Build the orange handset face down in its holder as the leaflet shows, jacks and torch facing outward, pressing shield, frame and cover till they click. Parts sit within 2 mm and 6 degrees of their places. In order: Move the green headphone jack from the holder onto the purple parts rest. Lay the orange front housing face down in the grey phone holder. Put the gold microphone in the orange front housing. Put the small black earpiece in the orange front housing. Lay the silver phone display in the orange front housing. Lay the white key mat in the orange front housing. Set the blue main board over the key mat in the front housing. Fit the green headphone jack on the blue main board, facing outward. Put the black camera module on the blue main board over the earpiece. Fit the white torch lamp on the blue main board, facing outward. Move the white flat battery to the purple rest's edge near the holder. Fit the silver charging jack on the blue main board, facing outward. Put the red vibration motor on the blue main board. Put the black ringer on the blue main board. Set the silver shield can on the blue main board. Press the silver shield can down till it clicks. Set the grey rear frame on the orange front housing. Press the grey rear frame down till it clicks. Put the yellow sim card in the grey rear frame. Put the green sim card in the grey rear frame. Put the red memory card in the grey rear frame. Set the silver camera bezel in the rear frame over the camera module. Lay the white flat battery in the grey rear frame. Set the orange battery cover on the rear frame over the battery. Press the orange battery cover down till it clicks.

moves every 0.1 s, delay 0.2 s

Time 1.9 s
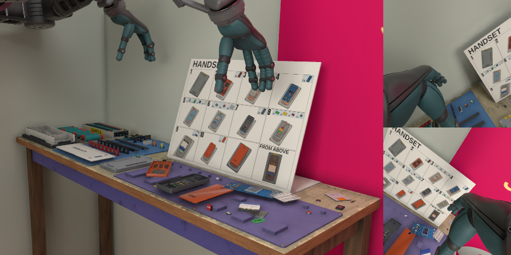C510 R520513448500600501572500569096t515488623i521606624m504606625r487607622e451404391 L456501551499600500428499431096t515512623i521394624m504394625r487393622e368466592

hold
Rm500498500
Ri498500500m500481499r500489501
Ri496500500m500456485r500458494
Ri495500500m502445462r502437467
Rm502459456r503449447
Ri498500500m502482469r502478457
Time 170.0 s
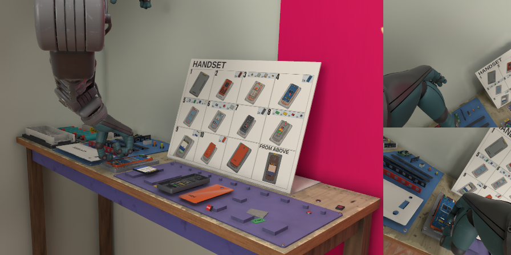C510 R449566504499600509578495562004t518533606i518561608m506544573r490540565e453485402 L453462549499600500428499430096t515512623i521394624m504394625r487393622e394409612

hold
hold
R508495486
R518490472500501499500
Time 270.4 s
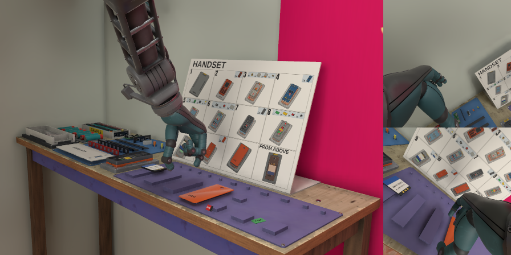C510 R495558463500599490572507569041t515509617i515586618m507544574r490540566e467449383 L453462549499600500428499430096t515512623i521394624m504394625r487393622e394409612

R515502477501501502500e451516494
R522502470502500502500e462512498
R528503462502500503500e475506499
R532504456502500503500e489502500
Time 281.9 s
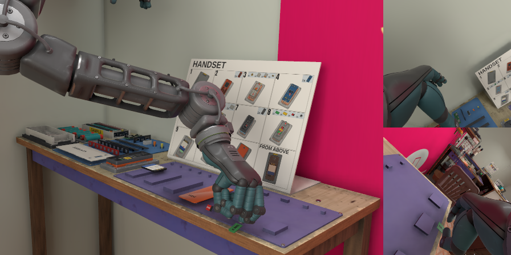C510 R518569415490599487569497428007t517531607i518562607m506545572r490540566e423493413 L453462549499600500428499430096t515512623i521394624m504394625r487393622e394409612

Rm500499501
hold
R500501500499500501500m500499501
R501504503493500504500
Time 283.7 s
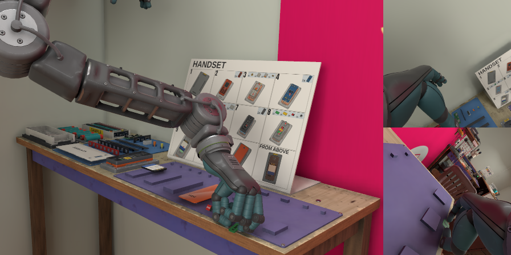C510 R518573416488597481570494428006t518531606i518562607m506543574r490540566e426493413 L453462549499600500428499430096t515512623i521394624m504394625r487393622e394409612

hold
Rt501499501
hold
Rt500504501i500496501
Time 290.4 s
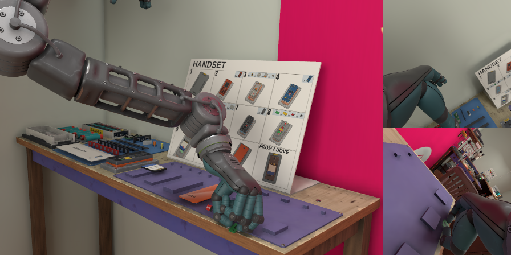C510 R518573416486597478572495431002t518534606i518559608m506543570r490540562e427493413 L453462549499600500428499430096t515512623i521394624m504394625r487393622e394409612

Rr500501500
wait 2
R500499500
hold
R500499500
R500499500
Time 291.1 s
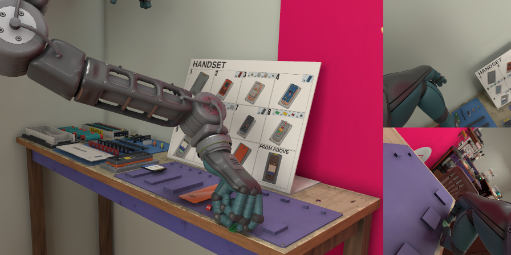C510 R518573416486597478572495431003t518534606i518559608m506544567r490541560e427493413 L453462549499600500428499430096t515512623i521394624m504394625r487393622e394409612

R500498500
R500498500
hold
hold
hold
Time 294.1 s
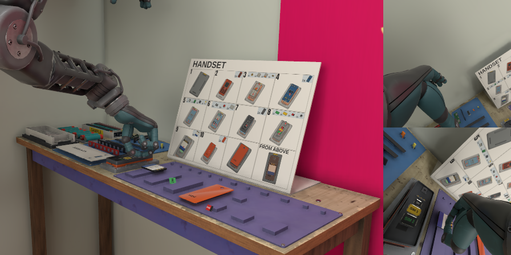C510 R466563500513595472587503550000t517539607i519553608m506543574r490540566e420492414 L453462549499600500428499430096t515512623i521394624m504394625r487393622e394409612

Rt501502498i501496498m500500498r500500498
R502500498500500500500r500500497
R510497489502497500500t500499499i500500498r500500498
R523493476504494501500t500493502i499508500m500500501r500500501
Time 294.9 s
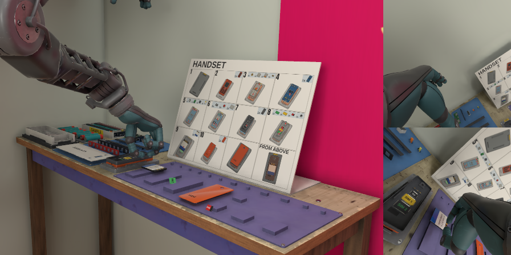C510 R473562492516596479578501563005t517532607i518561608m506543574r490540565e427488404 L453462549499600500428499430096t515512623i521394624m504394625r487393622e394409612

R534513465506491500500
R524514474504494500500
R512510487502497500500
R505504495501499500500
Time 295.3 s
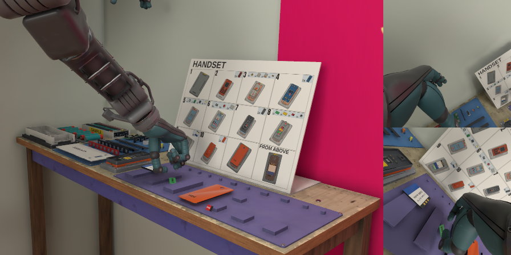C510 R488567478518598490568495573011t517529607i517565608m506543574r490540566e443473390 L453462548499600500428499430096t515512623i521394624m504394625r487393622e394409612

hold
hold
R497505502
R496510503
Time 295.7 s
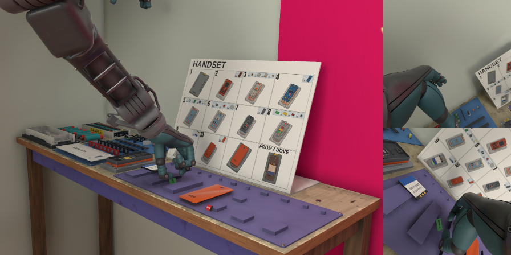C510 R491568475519598491567494574011t517529607i517565608m506543574r490540566e445471389 L453462549499600500428499430096t515512623i521394624m504394625r487393622e394409612

R496511503
R498508502
R500504502
R501501503
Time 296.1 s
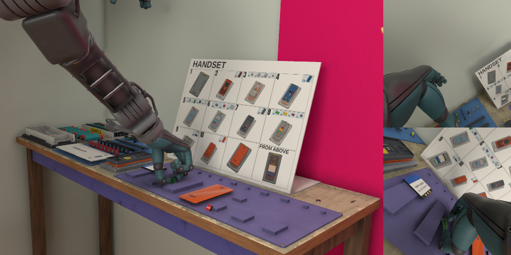C510 R489572476519598491567494574011t517529607i517565608m506543574r490540566e443474390 L453462549499600500428499430096t515512623i521394624m504394625r487393622e394409612

R502501504
R503501504
R503501504
R504501505500500499500t501499500
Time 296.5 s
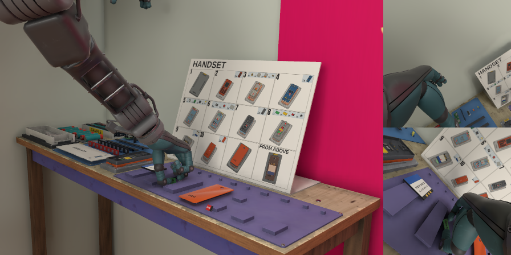C510 R490572477518598491567494574011t517529606i517565608m506543574r490540566e443475391 L453462548499600500428499430096t515512623i521394624m504394625r487393622e394409612

R504501505
R503501504
hold
R502501501t501500501
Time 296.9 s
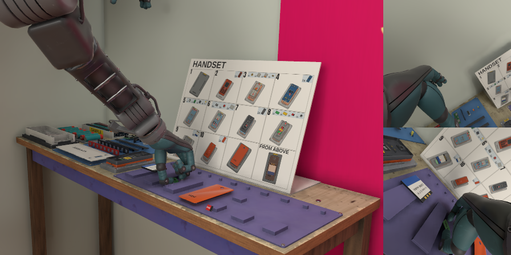C510 R491572479519598491567494574011t517528606i517565608m506543574r490540566e444476392 L453462548499600500428499430096t515512623i521394624m504394625r487393622e394409612

hold
R501501501
hold
hold
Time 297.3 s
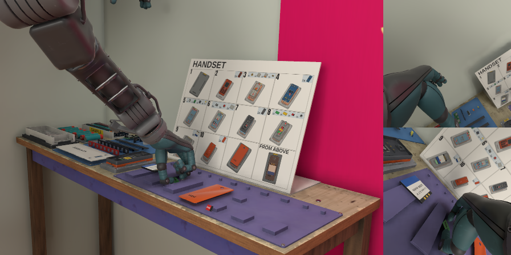C510 R491572479519598491567494574011t517528606i517565608m506543574r490540566e444476392 L453462548499600500428499430096t515512623i521394624m504394625r487393622e394409612

Rt501501501
hold
hold
Rt501501500
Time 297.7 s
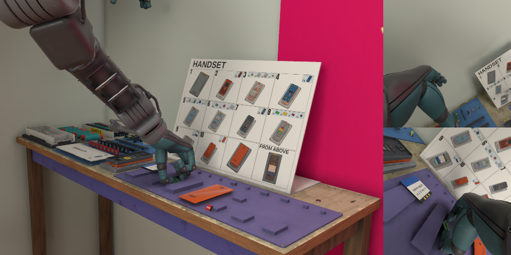C510 R491572479519598491567494574011t517528607i517565608m506543574r490540566e444476392 L453462548499600500428499430096t515512623i521394624m504394625r487393622e394409612

hold
hold
R501501500500503500500
R500501498500509500500t501502500
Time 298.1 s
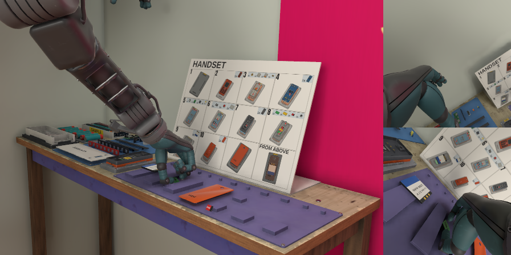C510 R491572479519598491567494574011t517528606i517565608m506543574r490540566e444476392 L453462548499600500428499430096t515512623i521394624m504394625r487393622e394409612

R499501498500513500500
R498500498499514500500
R499500499499513500500e483510509
R499500499499513499500t500499501
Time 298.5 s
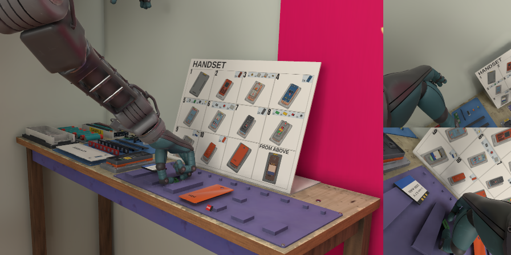C510 R491572478517598489576494565010t518529606i517565608m506543574r490540566e440478394 L453462549499600500428499430096t515512623i521394624m504394625r487393622e394409612

R500500499499510499500
hold
R500500500500501500500t500498500
hold
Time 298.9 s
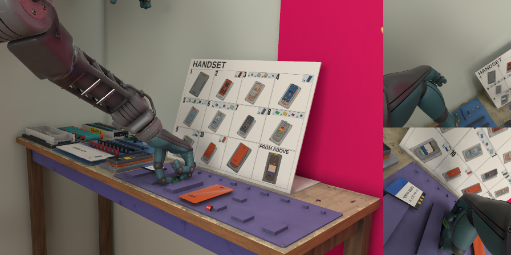C510 R491572478515598485585495553010t517529607i517565608m506543574r490540566e433482397 L453462549499600500428499430096t515512623i521394624m504394625r487393622e394409612

Rt499500500i500499500
Rt500505500i501495500
hold
Ri500495500
Rt500502500i500495500
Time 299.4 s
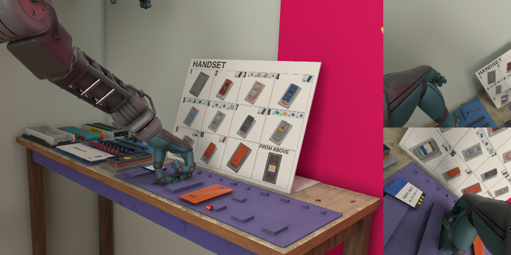C510 R491572478515598485585495553009t517529607i518564608m506543574r490540566e432482397 L453462549499600500428499430096t515512623i521394624m504394625r487393622e394409612

Ri500495500
Rt500497500i500499500
R500501500t500500498i500498498m500500499r500500499
Rm500500497r500500497
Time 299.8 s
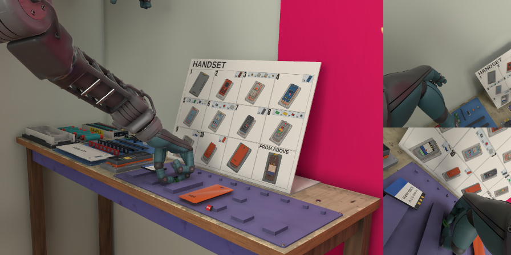C510 R491572478515598485585495553003t517533607i518558609m506543574r490540566e432482397 L453462549499600500428499430096t515512623i521394624m504394625r487393622e394409612

Rt500503499i500497499
Rm500500497r500500497
Rt500504501i500497501m500500503r500500503
Rt500504501i500496501
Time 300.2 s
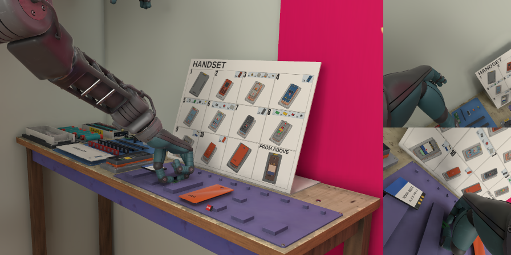C510 R491572478515598485585495553002t517533605i519557607m507543572r490540563e432482397 L453462549499600500428499430096t515512623i521394624m504394625r487393622e394409612

Ri500501501
R499500499t500503500
R499500499t500503500
R500499500t500503500
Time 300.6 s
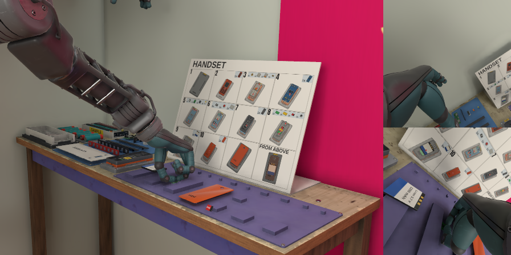C510 R491572478515598485585495553000t517537606i519554608m507543574r490540566e432482397 L453462549499600500428499430096t515512623i521394624m504394625r487393622e394409612

R501498500t500504500
Rt500500499i500498499m500500499
R500498499t500500499i500497499m500500497r500500498
R500498500t500500499i500497499r500500497
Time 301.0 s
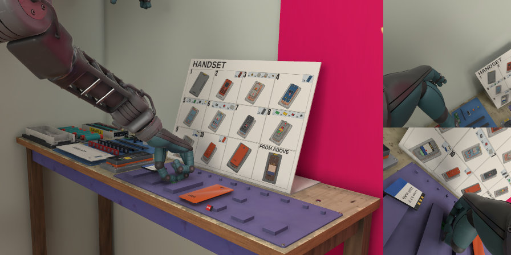C510 R491572478515598485585495553000t517541606i519556608m507543575r490540566e432482397 L453462549499600500428499430096t515512623i521394624m504394625r487393622e394409612

Rm500500497r500500497
Rm500500497r500500497
hold
R500499500m500500498r500501498
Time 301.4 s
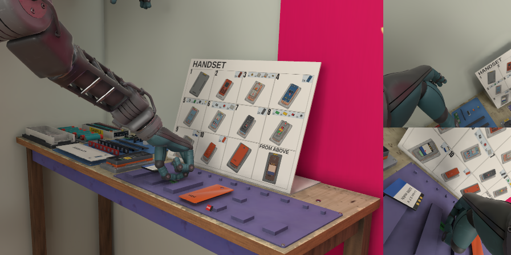C510 R491571478515598485585495553000t517541605i519554607m507543572r490540563e432482397 L453462549499600500428499430096t515512623i521394624m504394625r487393622e394409612

R499498501
hold
hold
hold
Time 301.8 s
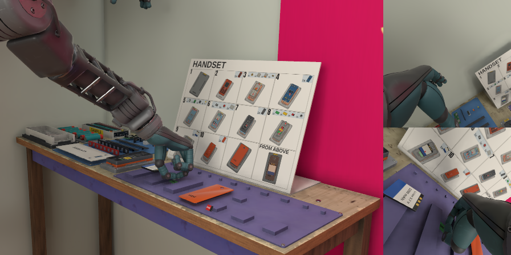C510 R491571478515598485585495553000t517541605i519554607m507543569r490541561e432482397 L453462549499600500428499430096t515512623i521394624m504394625r487393622e394409612

R503497497503496503500
R505494494507491507500t500499500i500501500r500500501
R507493491509488508500t500493501i499506500m500500502r500499503
R506495493510489508500t500489502i499510500m499500505r500499505
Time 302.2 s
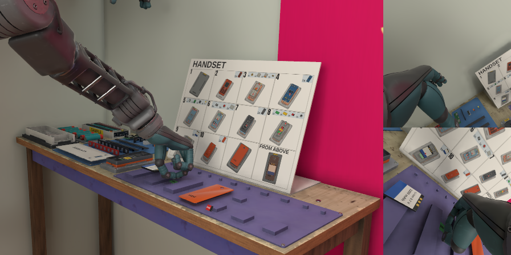C510 R491570478513598488583496556000t517541605i519554607m507543569r490541561e434481396 L453462549499600500428499430096t515512623i521394624m504394625r487393622e394409612

R504498495508491507500t500490501i499510500m499500505
R504498496506493505500m500500502
Rm500500501
Rt500499500
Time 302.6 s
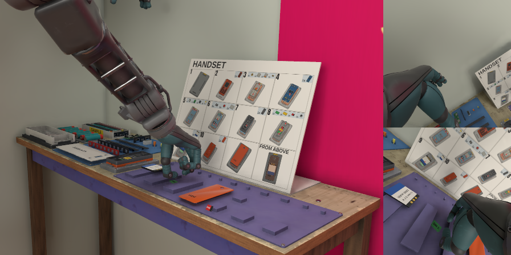C510 R493568475503600501574497567008t517530607i518564607m506543573r490540566e447470388 L453462549499600500428499430096t515512623i521394624m504394625r487393622e394409612

hold
hold
R500499500496500496500t500502500i500499500
R498498501492500493500t500503499i500498500m500500499r500500499
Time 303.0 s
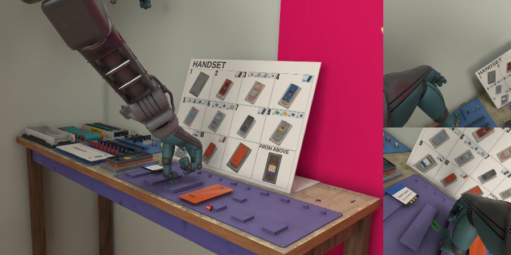C510 R493568475502600503573497569010t517529607i518565607m506543574r490540566e450468387 L453462549499600500428499430096t515512623i521394624m504394625r487393622e394409612

R496499502489501490500t500502500i500497501m500500501r500500501
R497499502487501488500t500501499i500498499m500500499r500500499
R497500503487501488500t500501500i500498500m500500501r500500501e480518512
R497500502487501488500t500501499i500498499m500500499r500500499
